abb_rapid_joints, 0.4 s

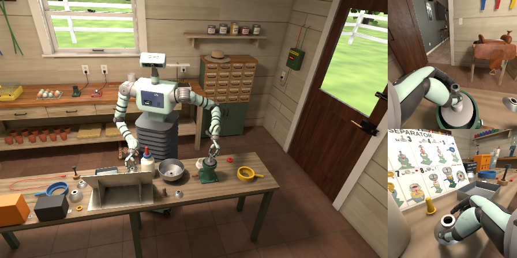R joints 5 21 -53 91 -28 -51 150, 390 -66 31, 44 59 -67, 80 -59 1, 30, tips 13 10 105, 13 68 105, 5 37 62. L joints -42 52 25 116 55 -37 84, 297 529 223, 55 -39 -74, -55 -83 2, 14, tips 13 -26 104, 18 -51 105, 3 -52 104. Torso joints 363. Base. Camera 1596 629 1274, -83 -15 -54, -22 98 5
T_ROB_R: MoveAbsJ [4.9,21.5,-52.7,91.1,-28.3,-51.2,150.2], vmax, fine, tool0;
T_ROB_R: g_MoveTo 29.7;
T_ROB_R: Set_thumb [12.7,10.2,104.7];
T_ROB_R: Set_index [12.9,68.2,105.4];
T_ROB_R: Set_middle [5.1,36.7,62.3];
T_ROB_L: MoveAbsJ [-41.6,51.8,24.8,116.3,55.2,-37.3,84.0], vmax, fine, tool0;
T_ROB_L: g_MoveTo 13.5;
T_ROB_L: Set_thumb [12.7,-25.8,104.2];
T_ROB_L: Set_index [17.9,-51.4,105.3];
T_ROB_L: Set_middle [3.5,-52.5,104.3];
Set_torso [362.5];
Set_base [0.0,0.0,0.0];

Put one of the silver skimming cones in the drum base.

T_ROB_R: MoveAbsJ [4.9,21.4,-52.7,91.1,-28.4,-51.2,150.2], vmax, fine, tool0;
T_ROB_R: g_MoveTo 30.2;
T_ROB_R: Set_thumb [12.1,9.6,104.7];
T_ROB_R: Set_index [12.9,68.4,105.4];
T_ROB_R: Set_middle [5.9,36.7,62.4];
T_ROB_L: MoveAbsJ [-31.6,32.7,26.5,125.7,35.1,-65.5,109.0], vmax, fine, tool0;
T_ROB_L: g_MoveTo 0.1;
T_ROB_L: Set_thumb [13.3,-37.5,101.3];
T_ROB_L: Set_index [16.9,-44.0,103.1];
T_ROB_L: Set_middle [3.7,-49.1,103.2];
Set_base [0.1,-0.1,0.0];
